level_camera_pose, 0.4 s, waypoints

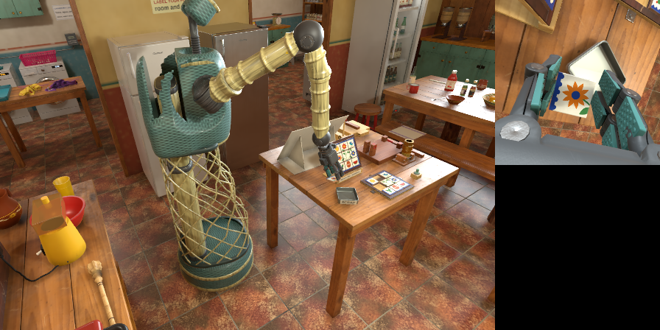R 412 879 1281, 39 92 0, 53 -22 -82, 51. Base. Camera 1001, -2 53 85, 100 5 0
R603720570539592500553478418051 B500500500

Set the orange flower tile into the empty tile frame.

R627719566538592501583466457041
